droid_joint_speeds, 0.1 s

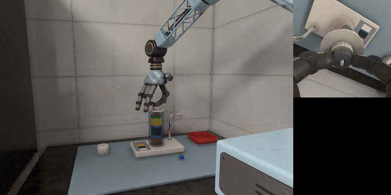R joints 14 47 27 80 -23 58 -92, 844 28 248, 0 0 -100, -33 94 0, 24, tips 0 -25 157, 30 95 176, 0 22 160, -30 95 176. Torso joints 605. Camera -33 414 415, 93 -35 -13, -36 -93 -1

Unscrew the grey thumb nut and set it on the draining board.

[0.19, 0.12, 0.36, -0.04, -0.34, 0.13, -1.51, 0.94, 0.000, 0.000, 0.000, 0.000, 0.000, 0.000, 0.000, 0.000, 0.000, 0.000, 0.000, 0.000, 0.000]
